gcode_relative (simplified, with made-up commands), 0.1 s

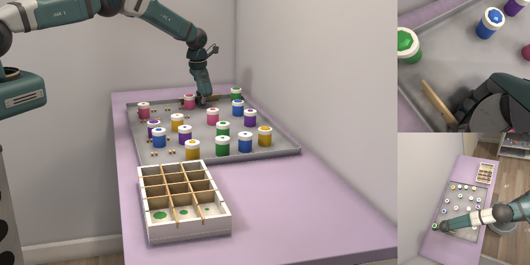R 725 -206 24, 40 47 -79, -44 -65 -61, 0, tips 14 30 125, 20 46 120, 5 44 113. Base. Camera -596 -1022 504, 79 49 -37, 52 -85 -2

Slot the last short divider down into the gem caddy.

G91 G1 X-2.2 Y-2.1 Z13.9 A-0.1 B-0.2 C0.0 S0.0
